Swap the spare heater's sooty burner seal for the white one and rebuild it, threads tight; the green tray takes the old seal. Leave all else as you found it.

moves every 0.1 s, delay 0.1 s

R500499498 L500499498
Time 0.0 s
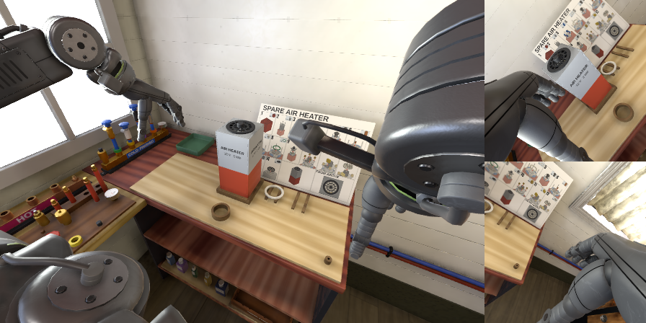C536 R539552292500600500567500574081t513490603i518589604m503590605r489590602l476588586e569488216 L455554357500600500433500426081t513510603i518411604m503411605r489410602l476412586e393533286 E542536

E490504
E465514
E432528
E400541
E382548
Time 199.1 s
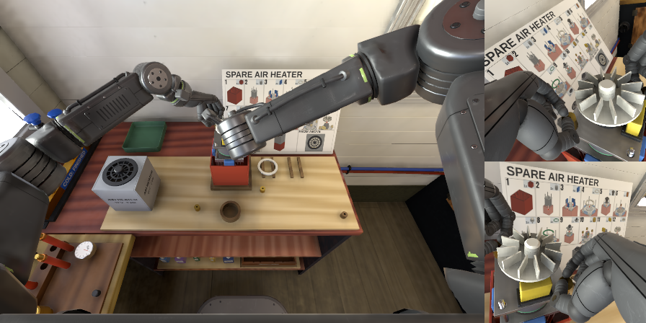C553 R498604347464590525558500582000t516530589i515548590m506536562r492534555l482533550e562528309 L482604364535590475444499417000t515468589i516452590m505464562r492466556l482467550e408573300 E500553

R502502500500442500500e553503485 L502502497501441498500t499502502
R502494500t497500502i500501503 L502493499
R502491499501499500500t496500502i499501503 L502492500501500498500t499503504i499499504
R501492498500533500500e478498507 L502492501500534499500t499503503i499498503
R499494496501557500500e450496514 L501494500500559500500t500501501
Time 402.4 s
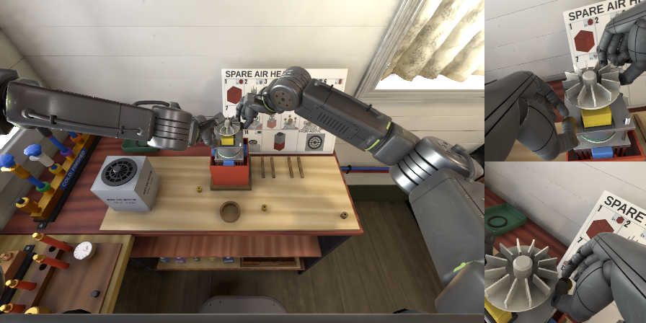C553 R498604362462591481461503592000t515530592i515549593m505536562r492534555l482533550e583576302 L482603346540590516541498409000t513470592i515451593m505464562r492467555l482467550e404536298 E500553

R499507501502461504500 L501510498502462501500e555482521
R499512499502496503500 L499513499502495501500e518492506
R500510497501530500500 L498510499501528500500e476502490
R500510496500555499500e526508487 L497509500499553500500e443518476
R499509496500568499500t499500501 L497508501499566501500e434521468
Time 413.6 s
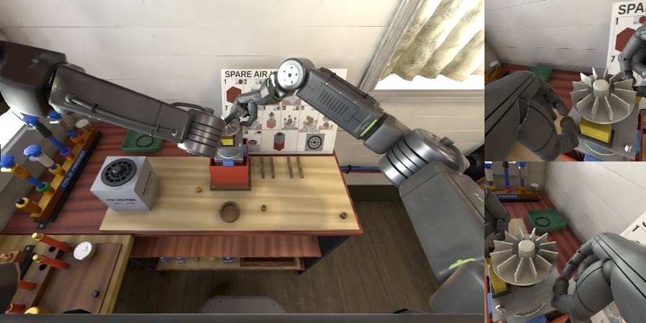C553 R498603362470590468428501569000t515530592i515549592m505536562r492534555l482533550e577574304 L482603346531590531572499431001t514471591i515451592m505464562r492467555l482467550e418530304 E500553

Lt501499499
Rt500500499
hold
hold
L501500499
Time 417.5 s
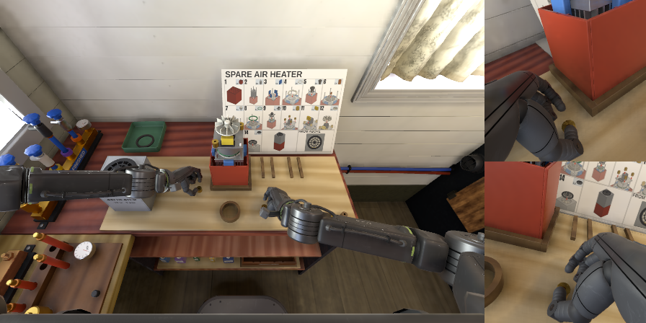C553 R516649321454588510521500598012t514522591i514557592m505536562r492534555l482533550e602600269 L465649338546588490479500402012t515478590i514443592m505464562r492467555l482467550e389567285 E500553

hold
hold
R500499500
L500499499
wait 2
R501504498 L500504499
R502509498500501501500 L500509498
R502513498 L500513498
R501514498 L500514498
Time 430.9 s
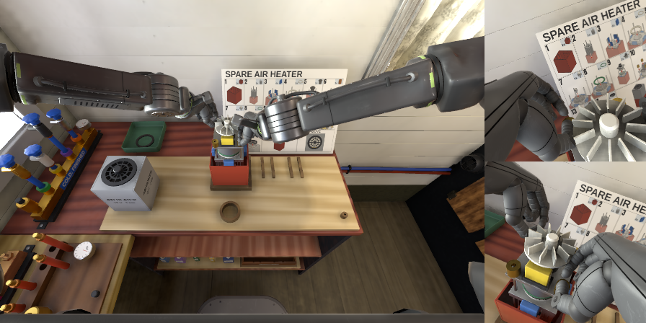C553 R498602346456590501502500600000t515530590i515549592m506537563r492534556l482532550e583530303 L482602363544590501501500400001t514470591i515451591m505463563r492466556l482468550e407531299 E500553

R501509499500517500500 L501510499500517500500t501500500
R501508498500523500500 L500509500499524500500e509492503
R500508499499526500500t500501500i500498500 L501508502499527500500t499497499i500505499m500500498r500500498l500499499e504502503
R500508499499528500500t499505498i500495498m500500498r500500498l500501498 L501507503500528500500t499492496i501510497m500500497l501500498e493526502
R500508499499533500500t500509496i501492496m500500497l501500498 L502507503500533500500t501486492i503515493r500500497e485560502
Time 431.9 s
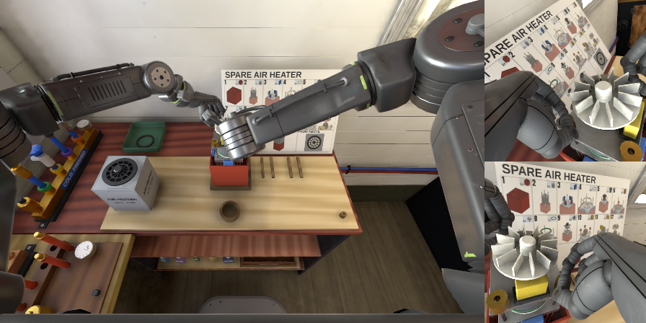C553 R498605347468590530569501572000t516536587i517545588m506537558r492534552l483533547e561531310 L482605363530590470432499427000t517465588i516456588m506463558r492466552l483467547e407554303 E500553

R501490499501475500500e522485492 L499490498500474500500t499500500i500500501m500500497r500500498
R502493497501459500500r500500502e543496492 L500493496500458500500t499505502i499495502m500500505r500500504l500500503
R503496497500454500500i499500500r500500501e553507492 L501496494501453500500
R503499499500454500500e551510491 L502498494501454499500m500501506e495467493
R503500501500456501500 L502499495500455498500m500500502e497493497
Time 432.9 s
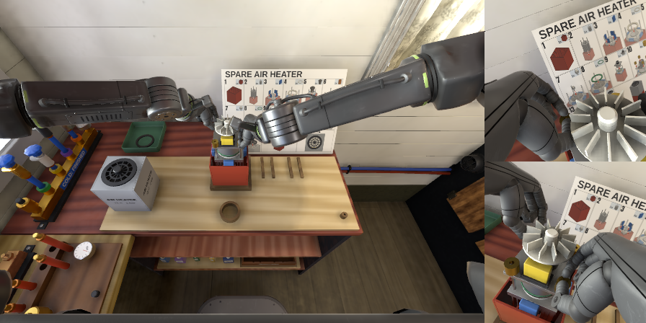C553 R498604346456590502504500600000t515530590i515549592m506537562r492534555l482533550e580528304 L482604363544590500499500400000t515470590i515451591m506464562r492467555l482467549e402545298 E500553

R500509499499538500500e470509513 L500509503499538500500
R500508498499544500500e457506514 L501508504500544500500t498502501i500501502e506530506
R499508498499548500500t499500502e449503513 L502507504500548500500t498503502e511551509
R499507498499549500500t498500502e440495509 L502506503500551499500t497502502i500501503
R499500499500537500500i500500502e448485502 L502500501500540498500i499500504
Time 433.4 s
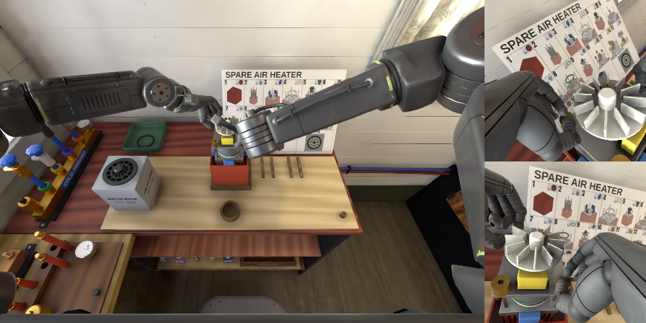C552 R498604347462590522550500586000t516530589i515549590m506537562r492534555l482533550e569530310 L482604364536591479452499412000t516470589i516452590m506464562r492467556l482467550e403551301 E500553

R500493499500520500500 L502493499500522497500t496501502i499499504
R501492500500494500500t497499502i500500502 L501492499500494498500i499498504
R501493500500472500500t498499502 L500493498500470499500t496500502
R502495498500456500500t500499500e553505493 L500494496501454500500t499500501i499498501
R503496497501451500500t501500499i500500499e562518492 L501495493501449499500t501499499e482468489
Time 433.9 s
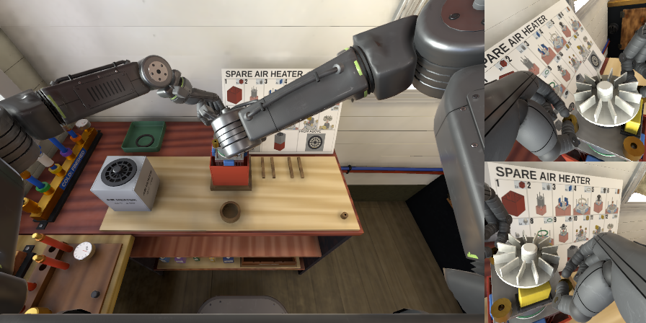C553 R498602346467590528566501575001t513530591i515549593m506537562r492534555l482533550e561525307 L482603362532590471435499424001t513471591i515452594m506464562r492467556l482467550e406556300 E500553

R503498498501450501500 L503497493500449498500t502499499i500500498e490490493
R503501501501454501500 L503500496501453498500t502499499e496507498
R501509501501467501500e527506493 L501507500501466498500e501516501
R501514500501485500500e511513500 L500512502502484498500
R500512499500510500500e494516507 L500512501501510499500
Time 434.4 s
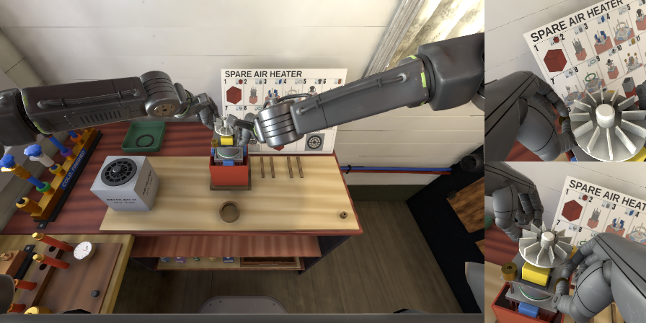C553 R498603346456590503508500600001t514530591i515549592m506537562r492534555l482533550e580529304 L482603362543590497495499400000t514470591i515451592m506464563r492467556l482467550e400551297 E500553

R500509498500530500500e480515512 L499510500500531500500
R499508499499543500500e463510515 L499509502499544501500
R499508499499550500500t499499502e449502515 L500508504500550500500e512523508
R499508499499553500500i499500502e438495512 L501508504500553500500e522538511
R499504499500548500500e438488507 L501505503500549498500t498501502e527536515
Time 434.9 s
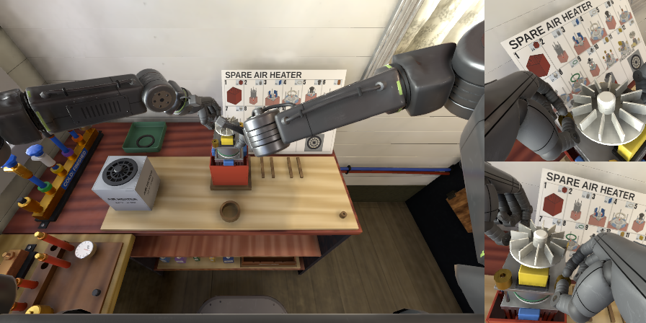C552 R498604347460590518541500591000t516530589i516549590m506537562r492534555l482533550e573532309 L482604363538591482461499408000t516469589i515451590m506464563r492467556l482467550e401553300 E500553

R499497499500533500500t498499503i499500503e455483501 L501497501500535497500t497501502i499500503
R500492500500511499500 L501492500500512497500
R501492500500484500500t498499503 L501492499500483499500t496501502i499499503
R501494500500463500500 L500493498500460500500t497501501
R502495497500451500500t500501499i500500499e556505491 L500495495500448500500t499500500i500499499
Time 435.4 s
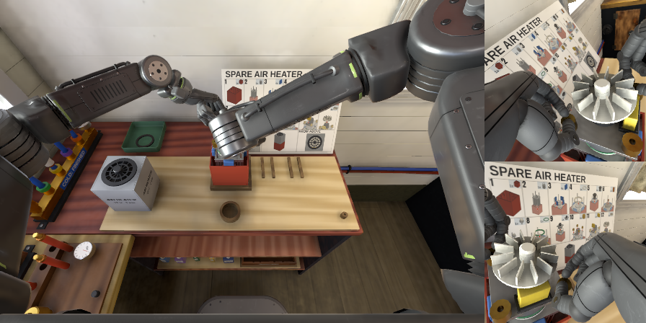C553 R498603346469590530570500571001t514529592i515549593m506537562r492534555l482533550e560526308 L482603362531590469430499428000t514470591i515452593m506464563r492467556l482467550e407559301 E500553

R503497497501447500500e557507488 L502496493500445499500t501500499e484485489
R503499499501448501500t501501498 L503498495501447498500e494506495
R502506501501461501500 L502504499502460498500
R501513501500479501500 L501511502502478498500
R501514499500506500500 L500513501501506499500t501499500
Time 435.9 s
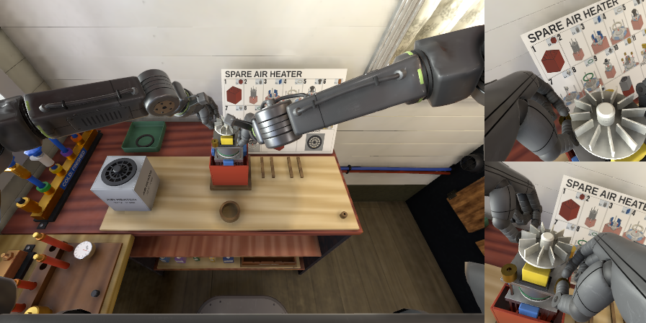C553 R498602346457590504511500599000t514530590i515549592m506537562r492534555l482533550e578527304 L482603362543590495492499400001t514471591i515451592m506464563r492467556l482467550e399555297 E500553

R500509498500529500500e478513512 L499510500500530500500
R499509498500545500500e462511516 L499509502499546501500
R499508498500554500500e447505516 L500509504500554500500
R499508498500557500500t499499502e437500513 L501508504500558499500i500502502
R499502498500547500500t498499502e444497508 L502502503500549498500t497501502i499501503
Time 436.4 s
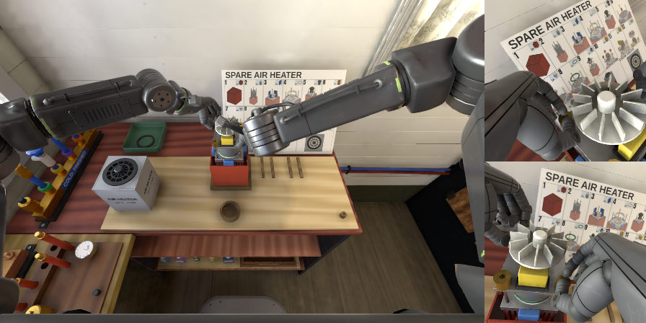C552 R498604347460590519542500591000t516531589i515549590m506537562r492534555l482533550e572531309 L482604363538591482459498409000t517469589i516450590m506464563r492467556l482467550e401557299 E500553

R499495499500530500500t498499503i500500503 L502494501500532497500
R500492500500503500500t497499503e493489497 L501491500500504498500t496501502i499500504
R501492500500477500500e521488493 L500492499500475499500t496501501
R502494498500458500500t499499501e545496491 L500494497500455500500
R502496497500449500500t501500500i500500499e558506490 L501495494501447499500t500500499i500500499e477478487
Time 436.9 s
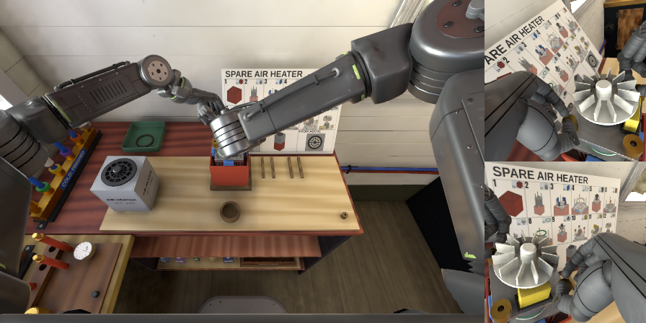C553 R498603346468590529568500574000t513530592i515549593m506537562r492534555l482533550e561527307 L482603362531590470433499426000t514470591i515451593m506464563r492467556l482467550e406559300 E500553

R502497498500446500500t501500499 L503497493501445498500t501499499i500500498e488498491
R503501500501451501500 L503500496501450498500t502499499e496513496
R502509501501466501500 L502507500502464498500e501520499
R501514500501487501500 L500512502502485498500t501500500e502515500
R500513499500514500500 L500512501500514499500
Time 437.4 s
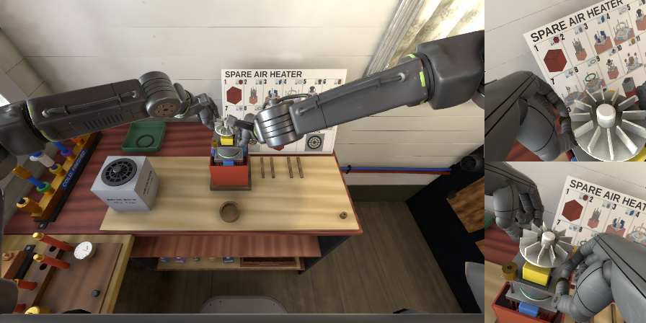C553 R498603346457590503508500600001t514530591i516549592m506537562r492534555l482533550e580529304 L482603362543590497495499400000t514470590i515451592m506464563r492467556l482467550e399558297 E500553

R500509498500535500500e474513513 L499510500499536500500
R499509498499549500500e457509516 L499509502499550501500
R499508499499555500500e444506516 L500508504500556500500
R499507499500556500500i499500501e435497512 L501507504500557499500t498502502
R499500499500542500500i499500502e444485504 L501500502500544497500i499500503
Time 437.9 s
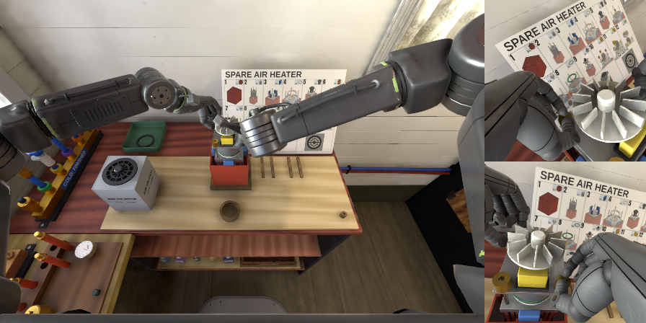C552 R498604347461590520546500589000t516530589i516549591m506537562r492534555l482533550e571531309 L482604363537591480455498411000t516469589i516451589m506464563r492467556l482467550e402559300 E500553

R499493499500523499500 L501493501500524497500i499499504
R500492500500495500500t497500502i499500502 L501491500500494498500t496502502
R501492500500470500500t498500502e529488492 L500492498500467500500i499498503
R502495498500453500500t500501500e553500491 L500494496501450500500t499500501
R503496497501445500500t501500499i500500499e560506489 L502496493501444499500t501499499i500500499e478486487
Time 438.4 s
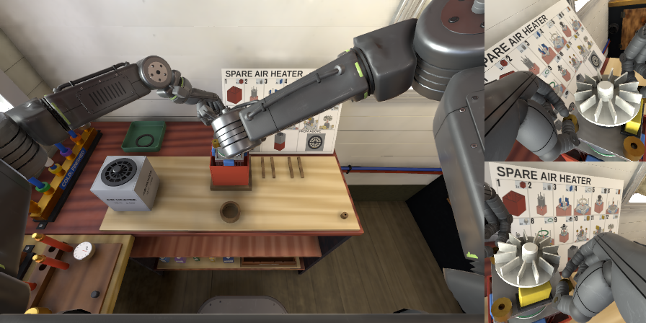C553 R498602346467590528565501576001t513530591i515549593m506537562r492534555l482533550e562525307 L482603362532590471436498423001t513471591i515451593m506464563r492467556l482467550e405560299 E500553

R503498498501444500500e555508487 L503497493501444498500e491507492
R503505500501456501500 L503503498501455498500e499520497
R502513501 L501510502502472498500i500500499
R501514500500501501500 L500513502501500499500
R500510499500526500500e481513511 L499510501500526500500
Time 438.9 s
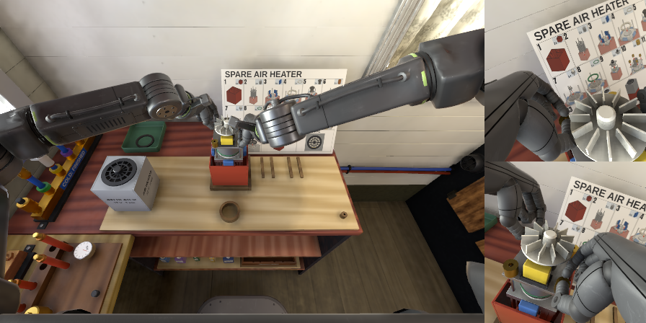C553 R498603346457590502506500600000t514530590i515549592m506537562r492534555l482533550e580528304 L482603362543590498497499400000t514470590i515451592m506464563r492467556l482467550e399560297 E500553

R499508498499545500500e463510515 L499509501499545501500t500500501
R499508498499555500500t499500502e446505516 L499509504499555500500
R498508498500559500500i500500502e434500514 L500508504500560499500t499502502
R499502499500549499500e438490507 L501502503500551497500i500500503
R499495499500531499500t497500503i499500503e457484500 L502494501500533497500t497502503i499500504
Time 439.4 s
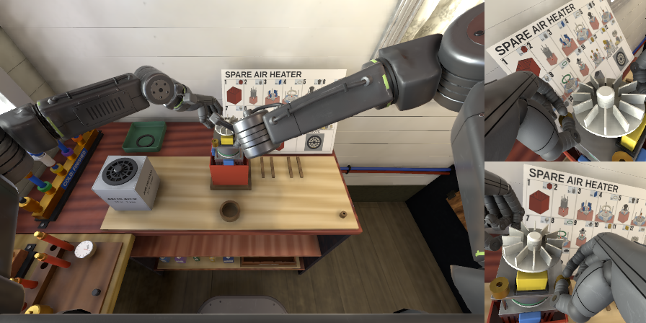C552 R498604347463590524555501583000t516530589i516549590m506537562r492534555l482533550e567530310 L482604364535591476446498416000t517469589i516451589m506464563r492467556l482467550e403562300 E500553

R500492500500504499500e489483495 L501491500500504498500t496502503
R501492501500476500500 L500492499500474500500
R502494499500456500500e552504493 L500494497501454500500t497501501i499499502
R502496497500446501500t500500499i500500499e568518492 L501496493501444499500t500500499i500500499e476484485
R503497498501443501500t501500499 L503497493501442498500t501499499e489504491
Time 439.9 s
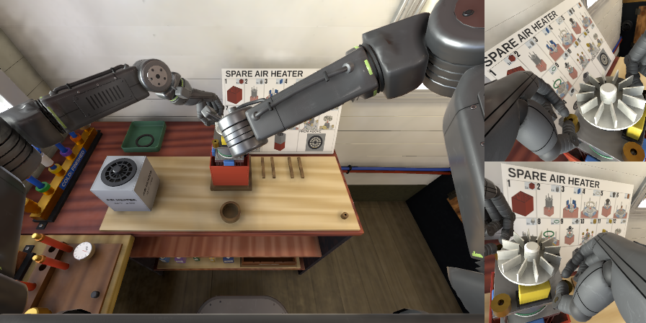C553 R498602346465590524557501582000t513530592i515549593m506537562r492534555l482533550e565524306 L482602362534591475444498417001t513471592i515451594m506464563r492467556l482467550e404560298 E500553

R503498500501452501500 L503497496501451498500e499515497
R502499501501469501500t501500499 L502497501502467498500t501499499
R501499500501485501500 L500497502
hold
hold
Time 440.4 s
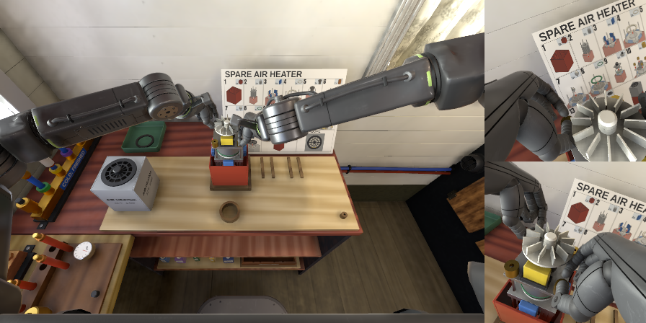C553 R498602346456590501503500600000t514530591i515549592m506537562r492534555l482533550e581529303 L482602362543590500500500400000t513470591i515451592m506464563r492467556l482467550e400562296 E500553

Lt502500500
hold
hold
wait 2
R501501498 Lt502500500
hold
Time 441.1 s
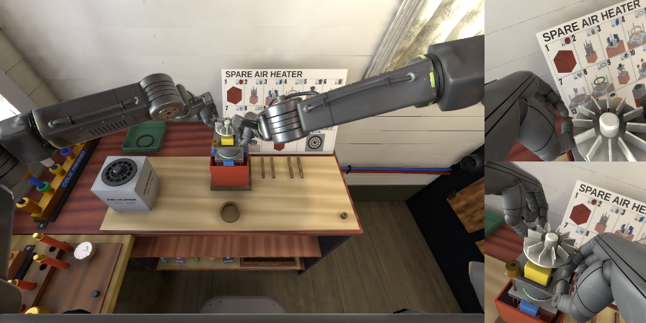C553 R498602346456590501502500600000t514530590i515549592m506537562r492534555l482533550e582529303 L482602363544590501501500400000t514470590i515451592m506464563r492467556l482467550e400562296 E500553

hold
R501500499
Lt502500500
hold
R501501499 L501501499
R501507499 L502507498
R501513499500502500500 L502514498500502500500
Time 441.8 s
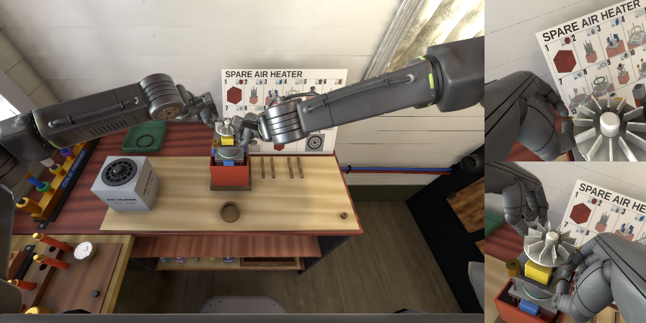C553 R498602346456590501502500600000t514530590i515549592m506537562r492534555l482533550e582529303 L482602363544590501501500400000t515470590i515451592m506464563r492467556l482467550e400562296 E500553

R501512499500517499500 L503514498499518500500
R501509498500535499500e473512513 L502510500499536500500t501501500e502494501
R500508498500549500500t499500501e459511517 L501509501499550501500
R499508498500556500500e442503517 L501508503500557500500
R499507498500557500500t498500502e431492512 L502506503500559499500t499502502
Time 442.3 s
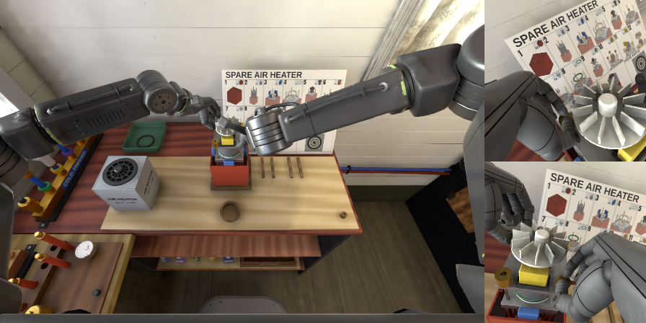C553 R498604347460590517538500593000t516530589i516549590m506537562r492534555l482533550e576533308 L482604363540590483464499407000t517469589i516451589m506464563r492467556l482467550e401561298 E500553

R499500499500543500500e443485505 L502499501500545498500t498502502
R500493499500524499500 L502492499500525497500i499498504
R501491500500494500500i499501503 L501491499501494499500t497502502
R502492500500469500500t498499502e531489492 L501492498501468500500t497501502i499497503
R503494498500452500500t500499500i500500499e554500490 L500494495500450501500t499500500i500499500
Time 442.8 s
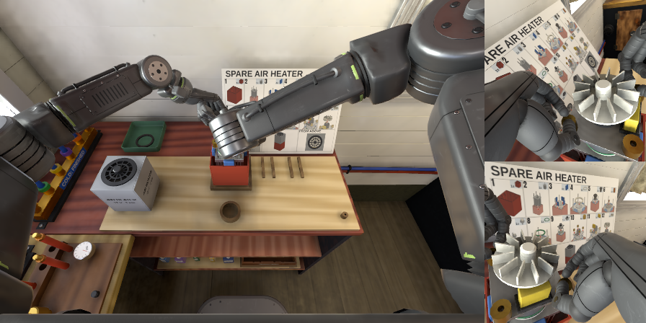C553 R498603346469590530569500572000t514530591i515550593m506537562r492534555l482533550e560528308 L482603362531590470432499427001t515471591i515451593m506464563r492467556l482467550e408563300 E500553

R503496497500445500500t501500500i500499499e560506488 L502496492500443500500t500499499i500500499e480489487
R502498498500443500500t501500499e555508486 L502497494501442498500e491505492
R502505500500456501500 L502504498502455497500i500501499
R502513501 L501511502
R501514500501503501500e499515505 L500513502501503499500
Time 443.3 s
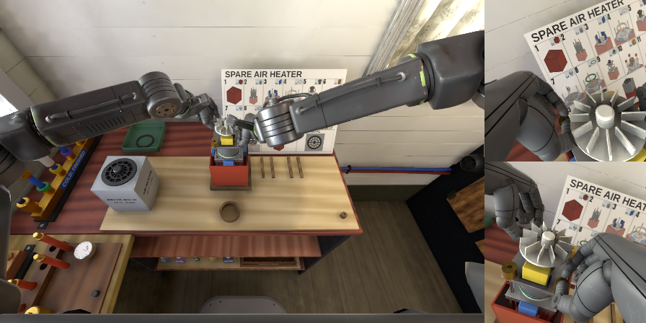C553 R498603346457590503508501600000t514530591i515549592m506537562r492534555l482533550e579528304 L482603362543590497495499400001t514470590i515451592m506464563r492467556l482467550e399561296 E500553

R500510498501529500500e479513512 L500510501499530500500
R499508497500548500500e458512517 L499509502499549501500
R499508498500557500500t499500501e444506517 L500508504499558500500
R499507498500558500500e433498513 L501507504500560499500t499501502
R499501499500545500500t498500502e441486505 L502500502500547498500i499500503
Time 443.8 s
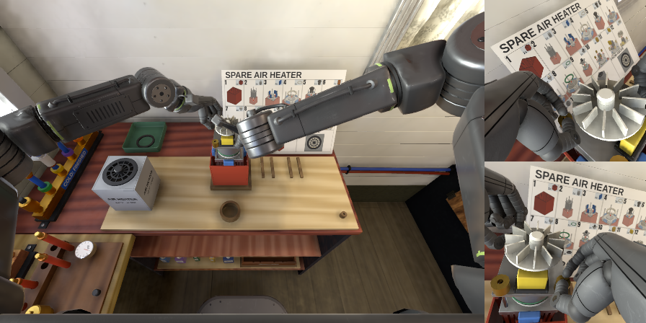C552 R498604347462590522551500586000t516530589i515548590m506537562r492534555l482533550e572532309 L482604363536591478451498413000t516470589i516452589m506464563r492467556l482467550e402561299 E500553

R499493499 L502493501500528497500
R500491500500497500500e496481494 L501491500500497498500t497500502i499499504
R502492500500470500500i500501502 L500492499500468500500t497500502i499498503
R502494498500451500500i500501500e554499490 L500494495500449500500t499500500i500499501
R503496497500443500500t501500499i500500499e563508488 L502496492501441499500i500500499e479493485
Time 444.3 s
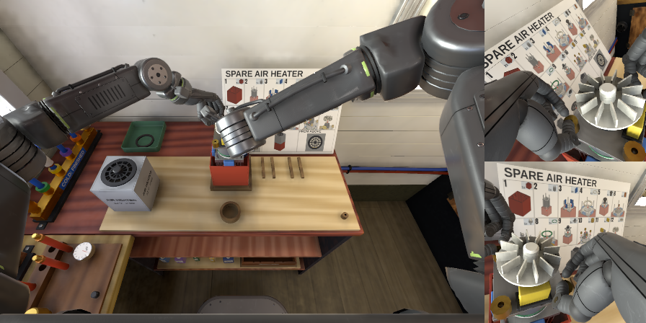C553 R498602346465590526560500580000t514530591i515549593m506537562r492534555l482533550e562525307 L482603362534590473442498419000t514470592i515451594m506464563r492467556l482467550e406562299 E500553

R503499498501442500500e556509487 L503497493501441498500t501500499i500500498e491513491
R503506500501456501500 L503504498502455498500
R502513501501476501500 L501511502502475498500i500500499
R500514499500506501500 L500513502501506499500
R500509498500532500500e478512512 L500510501500532500500
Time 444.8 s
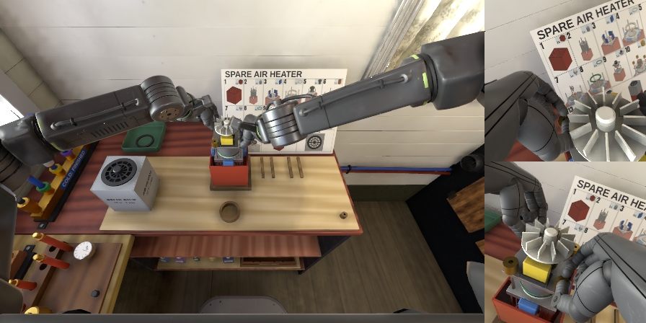C553 R498604346457590502504500600000t515530590i515549591m506537562r492534555l482533550e580528304 L482604362544590499498500400000t514470590i515451591m506464563r492467556l482467550e400564296 E500553

R499508498500550500500t499500501i500500501e457510517 L500509502499550501500
R499507498500558500500e441506517 L500508504499559500500
R498506498500558500500t498500502e431496512 L501506504500560499500
R499499499500544500500i499500503e443486504 L502499503500545497500t498501502i500501503
R499492500500522499500t497500503 L502492501500523497500
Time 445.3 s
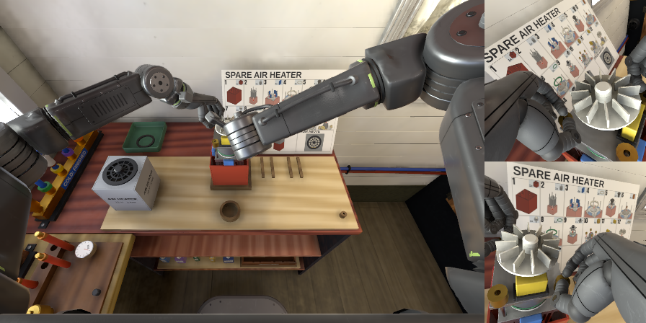C552 R498604347466590528565500576000t516530589i516549590m506537562r492534555l482533550e565530310 L482604363532591472436498423000t517470589i516452589m506464563r492467556l482467550e404564301 E500553

R500491501500492499500e503483494 L501491500500491498500t496500502i499499504
R501493500500466500500t499499502e537495493 L501492498500464500500
R502495498500449500500t501500499i500500499e564512492 L501495495500447500500t499500500i499499500e473488483
R503496496500441501500e571519489 L502496492500440499500t501500499i500500498e482506486
R503500498501444501500e559517487 L503499494501443498500e495518492
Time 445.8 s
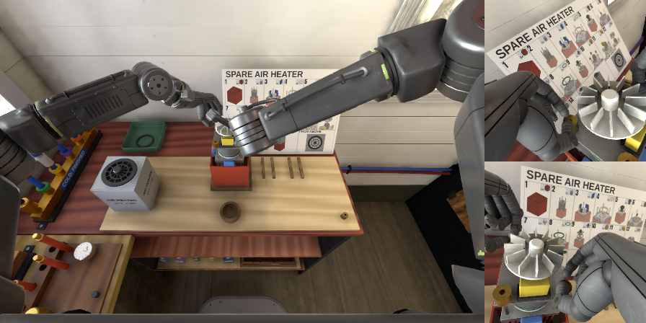C553 R498602346461590518544501590000t514530591i515549593m506537562r492534555l482533550e567526307 L482603362538591481459498409000t513470591i515451593m506464563r492467556l482467550e402562298 E500553

R503508501501460501500 L502506499502459498500
R502514501501484501500 L501512502502483498500
R500512499501515500500 L500512502501515499500
R500509498500539500500e471512514 L499510501500540500500
R499508498500555500500e447505518 L499509503499556501500
